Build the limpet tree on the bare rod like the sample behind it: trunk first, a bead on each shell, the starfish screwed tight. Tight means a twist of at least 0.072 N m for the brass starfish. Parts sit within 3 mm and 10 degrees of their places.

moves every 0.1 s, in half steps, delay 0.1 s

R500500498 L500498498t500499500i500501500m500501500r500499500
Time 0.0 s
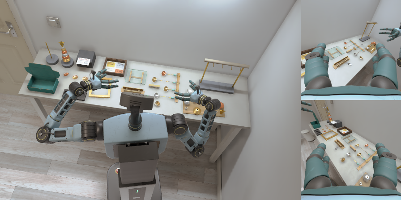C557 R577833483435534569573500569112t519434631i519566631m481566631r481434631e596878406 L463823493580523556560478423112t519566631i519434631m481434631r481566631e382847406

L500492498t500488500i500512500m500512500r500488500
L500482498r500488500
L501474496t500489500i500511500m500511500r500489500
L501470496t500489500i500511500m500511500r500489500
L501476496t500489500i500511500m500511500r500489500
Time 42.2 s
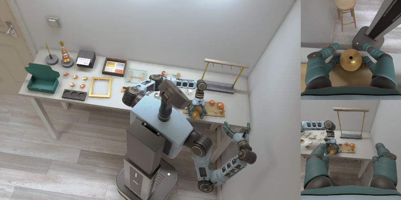C557 R649833422503534594600500497112t519434631i519566631m481566631r481434631e608878354 L608895472495577436400500507053t519534631i519465631m481459631r481541631e534850506

Lt500489498i500517497m500519498r500481498
Lt500503500i500497500m500505500r500494500
Li500492501m500502501r500496500
Lr500496500
Lm500502501
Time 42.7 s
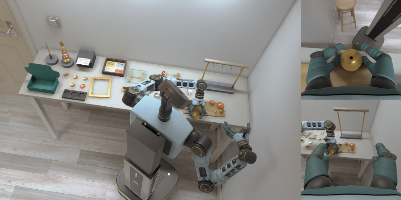C557 R649833422503534594600500497112t519434631i519566631m481566631r481434631e608878354 L608895472495577436400500507044t519531631i519471630m481465631r481537631e534850506

Lr500495500
L496504499500500500500m500503500r500494500
hold
Lr500493500
Lt500506500i500493500m500497500r500499501
Lm500496500r500500501
L498500500m500496500r500501501
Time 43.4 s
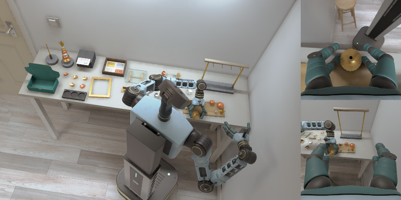C557 R649833422503534594600500497112t519434631i519566631m481566631r481434631e608878354 L608895472495577436400500507059t519538631i519463631m481463631r481536631e534850507

Lm500496500r500502500
L498496500498500500500r500503500
L496496499492500500500m500497500r500503500
L496496501482500500500m500499500r500504500
L497496504471500500500r500502500
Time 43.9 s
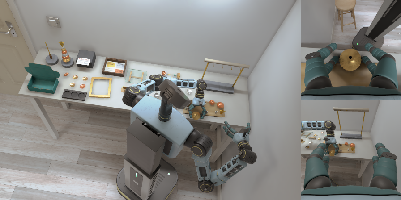C557 R649833423503534594600500497112t519434631i519566631m481566631r481434631e608878354 L608895472495575435400500507063t519540631i519460631m481459631r481538631e534850507

L497498505467498502500m500501500
L497502504471500500500
L497506504482500500500
L498506502490500500500
hold
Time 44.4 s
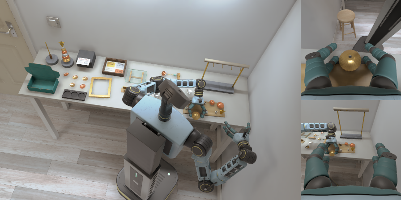C557 R649833423503534594600500497112t519434631i519566631m481566631r481434631e608878354 L608895473495562422400500507064t519540631i519460631m481460631r481540631e536852504

hold
Lt500495500i500505500m500505500r500495500
hold
Lt500495500i500505500
Li500503500m500505500r500495500
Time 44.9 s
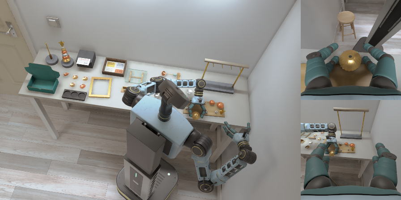C557 R649833423503534594600500497112t519434631i519566631m481566631r481434631e608878354 L608895473495562421400500507056t519536631i519464631m481461631r481539631e536852504

Lt500497500i500504500
Lt500494500i500510499m500511499r500489499
Lt500490498i500516497m500517497r500482497
Lt500502500i500498500m500502500r500496500
Lm500502500
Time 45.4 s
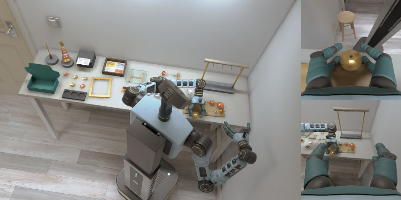C557 R649833422503534594600500497112t519434631i519566631m481566631r481434631e608878354 L608895473495562421400500507036t519527630i519475630m481465631r481536631e536852504

Lr500497500
hold
Lr500496500
Lm500503500
L498500500
L498492500r500495500
L496476499m500504500
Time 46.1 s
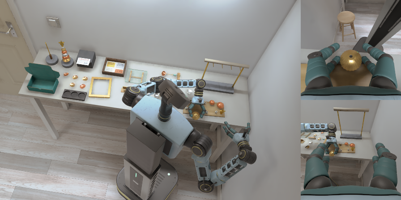C557 R649833423503534594600500497112t519434631i519566631m481566631r481434631e608878354 L608895473495562421400500507051t519534631i519466631m481464631r481536631e536852504

L496450499500496500500r500494500
L496424501500492500500m500505500
L495398503502480498500e466476540
L495378507504468499500m500506500
L495362507504458499500r500494500
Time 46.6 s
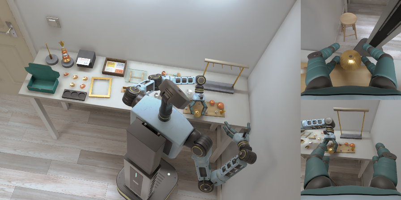C557 R649833423503534594600500497112t519434631i519566631m481566631r481434631e608878354 L608883473500563422400500501052t519534631i519466631m481464631r481535631e533850507

L494356511504452501500m500507500
L497356516504450501500
L501358525504448501500m500507499
L510364541504448503500m500508499
L517368556504450503500r500493499e488434528
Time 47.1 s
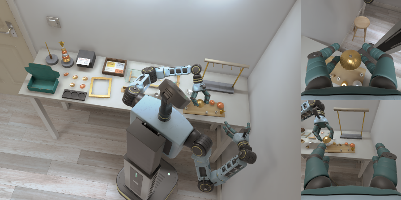C557 R649833423503534594600500497112t519434631i519566631m481566631r481434631e608878355 L609853478526566430406500465052t519534631i519466631m481465632r481535632e522842517

L522376574502452500500e491430525
L519382587500452500500m500508499
L514388596495454495500
L504394605489458492500
L494404601486462487500m500509498r500492498
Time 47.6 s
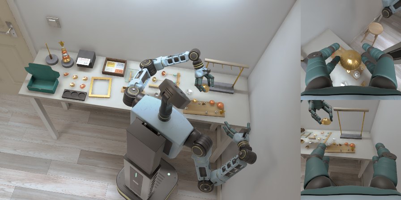C557 R649833423503534594600500497112t519434631i519566631m481566631r481434631e607877355 L614830494547565441422500438052t519534631i519466631m481465632r481535632e520829522

L489414596487466485500
L487432577488474487500
L489450557492480490500
L491470533
L495484517497494495500m500509499r500491499
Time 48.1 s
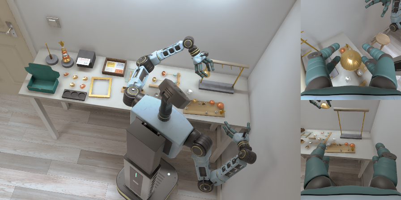C557 R649833423503534594600500497112t519434631i519566631m481566631r481434631e607877355 L612818509561557445433500426052t519534631i519466631m481465631r481535631e516827523

hold
L498498502
hold
Lr500490499
hold
Lm500510499
hold
L496500497
hold
Lr500489500
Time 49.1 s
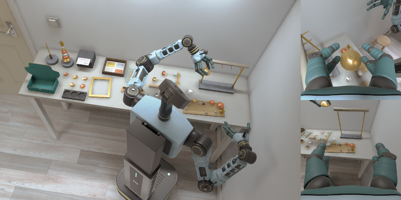C557 R649833423503534594600500497112t519434631i519566631m481566631r481434631e607877355 L612817510563556446434500425052t519534631i519466631m481465631r481535631e515827524

hold
hold
Lm500511499
B499501500
B498504501
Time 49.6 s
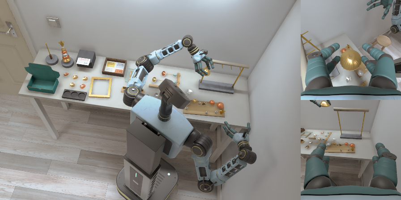C557 R649833423503534594600500497112t519434631i519566631m481566631r481434631e607877355 L612817510563556446434500425052t519534631i519466631m481465631r481534632e515827524

Lr500489498 B495508502
Lm500512499 B492514503
B488519503
B485523504
B482527505
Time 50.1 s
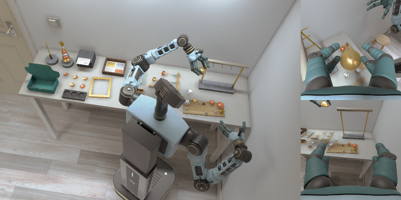C557 R641833424502534594600500498112t519434631i519566631m481566631r481434631e601877356 L604817512563556446435500424052t519534631i519466631m481465631r481534632e507827524

Lm500512498r500489498 B480532506
B478536507
Lm500513498 B475540508
B472544509
Lr500489498 B470547509
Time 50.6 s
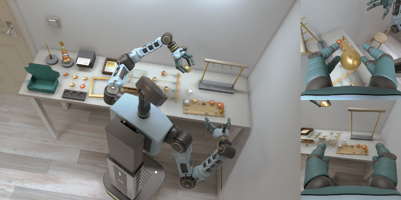C557 R616833430499534594600500501112t519434631i519566631m481566631r481434631e576877360 L576817516565556448437500422052t519534631i519466631m481465631r481534631e477827526

B469550510
B467553510
L498500500m500513497 B465555511
B463557511
B462560511
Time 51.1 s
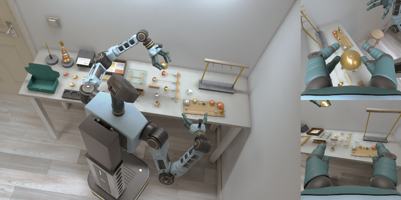C557 R581833436495534594600500505112t519434631i519566631m481566631r481434631e545877365 L538817520567556451440500420052t519534631i519466631m481466631r481535631e439827526

B461562512
Lm500513498r500488498 B460562512
B460563512
B460563512
Lr500487497 B459563513
